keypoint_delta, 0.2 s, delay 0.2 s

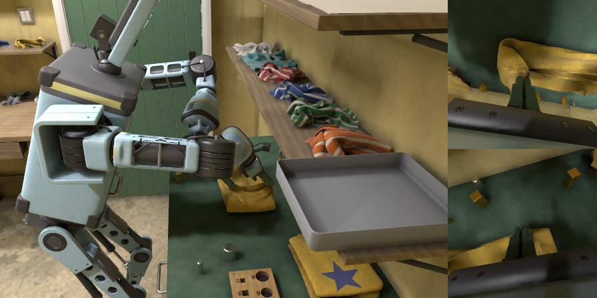R 163 709 1085, 64 76 8, 12 1 -99, 3. L 25 709 1071, 58 81 6, -11 0 99, 3. Base. Camera 1600, 0 47 88, 100 0 0

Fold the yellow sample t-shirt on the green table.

R500500500501500496500500505 L500500500500500496499500505 B500566501
